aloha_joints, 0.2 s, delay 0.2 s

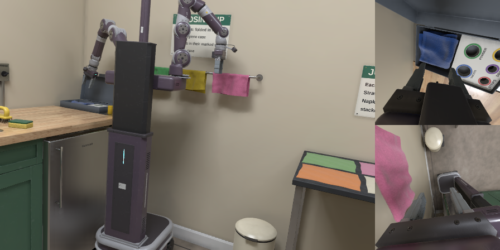R joints 62 -4 -5 140 0 49 -152, 167 -388 1275, 0 0 -100, -100 0 0, 60. L joints 60 43 12 92 -30 16 -38, 285 642 1089, 3 34 -94, -9 -93 -34, 60. Torso joints 907. Base. Camera -1623 -848 1270, 93 32 -18, 34 -94 9
[1.048, 0.753, 0.205, 1.612, -0.525, 0.286, -0.663, 0.64, 1.086, -0.063, -0.083, 2.438, 0.003, 0.853, -2.656, 0.64, 0.907, 0.000, 0.000, 0.000]

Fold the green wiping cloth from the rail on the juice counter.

[1.054, 0.763, 0.169, 1.599, -0.445, 0.326, -0.751, 0.64, 1.086, -0.064, -0.083, 2.438, 0.002, 0.853, -2.655, 0.64, 0.907, 0.000, 0.000, 0.000]
